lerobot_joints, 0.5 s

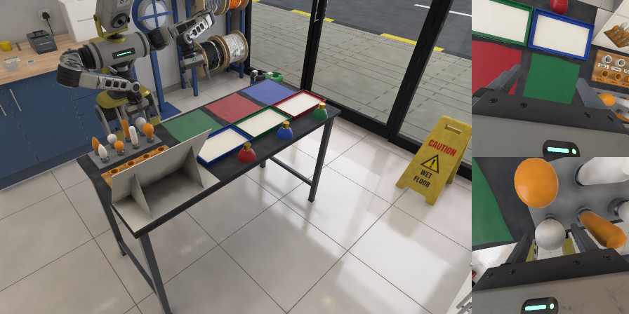R joints 103 22 -121 126 -95 62 -79, 296 -67 87, 0 0 -100, 2 -100 0, 78. L joints 130 62 -119 131 82 -72 69, 419 230 266, 48 0 -88, 1 -100 0, 110. Torso joints 425. Base. Camera 1624 -572 967, -58 50 -64, 65 76 0
{"right_j1.pos": 103.3, "right_j2.pos": 22.4, "right_j3.pos": -121.1, "right_j4.pos": 126.0, "right_j5.pos": -95.3, "right_j6.pos": 61.8, "right_j7.pos": -79.4, "right_grip.pos": 71, "left_j1.pos": 130.5, "left_j2.pos": 62.5, "left_j3.pos": -119.0, "left_j4.pos": 131.5, "left_j5.pos": 81.5, "left_j6.pos": -72.5, "left_j7.pos": 69.3, "left_grip.pos": 100, "t1.pos": 424.6, "forward.pos": 0.0, "left.pos": 0.0, "turn_left.pos": 0.0}

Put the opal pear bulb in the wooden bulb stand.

{"right_j1.pos": 102.3, "right_j2.pos": 22.0, "right_j3.pos": -121.8, "right_j4.pos": 125.5, "right_j5.pos": -96.7, "right_j6.pos": 61.3, "right_j7.pos": -78.9, "right_grip.pos": 67, "left_j1.pos": 130.5, "left_j2.pos": 62.5, "left_j3.pos": -119.0, "left_j4.pos": 131.5, "left_j5.pos": 81.5, "left_j6.pos": -72.5, "left_j7.pos": 69.3, "left_grip.pos": 100, "t1.pos": 424.6, "forward.pos": -0.2, "left.pos": 0.0, "turn_left.pos": 0.0}
